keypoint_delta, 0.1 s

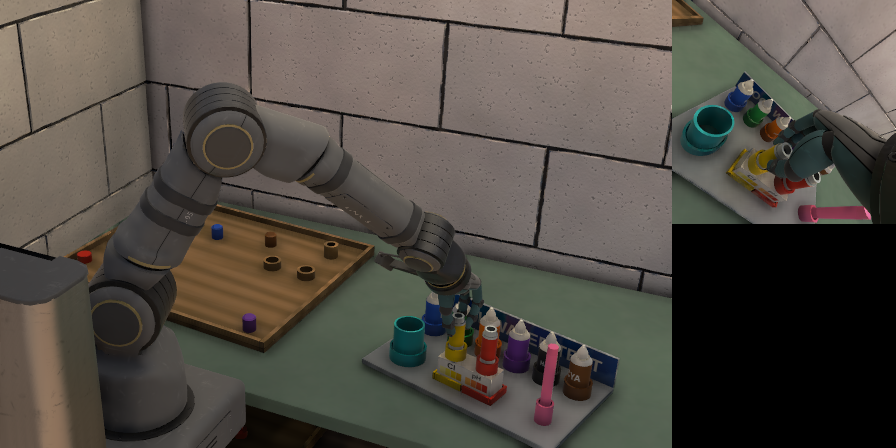R 194 721 1160, 2 100 4, 68 -4 73, 18, tips 12 23 104, 20 54 106, 5 54 105. Base. Camera 1692, 1 44 90, 100 -2 0

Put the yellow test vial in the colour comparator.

R500479501497501497503500503t500499500i500503500m500503500 B500500500
